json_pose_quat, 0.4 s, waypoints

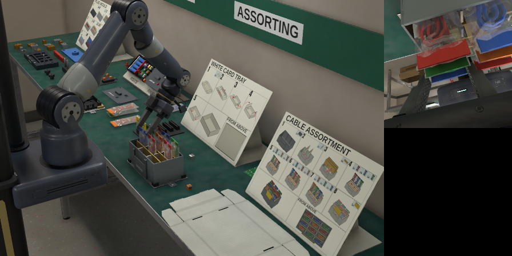R 383 106 138, -67 -6 -74, 7 -100 2, 58. Base. Camera -359 -1503 1000, 45 78 -44, 86 -51 0
{"arm": {"position": [0.383, 0.106, 0.138], "rotation": [0.020, 0.931, 0.028, -0.362], "gripper": 0.058}, "base": [0.000, 0.000, 0.000]}

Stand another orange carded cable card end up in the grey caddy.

{"arm": {"position": [0.383, 0.112, 0.172], "rotation": [0.019, 0.936, 0.029, -0.349]}}
